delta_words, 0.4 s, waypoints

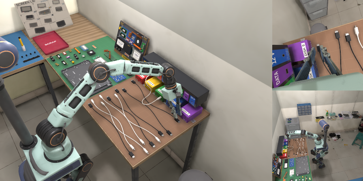R 223 1021 879, 26 94 -23, -80 7 -60, 21. Base. Camera 1082, -1 69 72, 100 1 0

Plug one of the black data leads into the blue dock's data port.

R left 2 down 36 away 1 tipnear 1 cw 1 tipleft 2
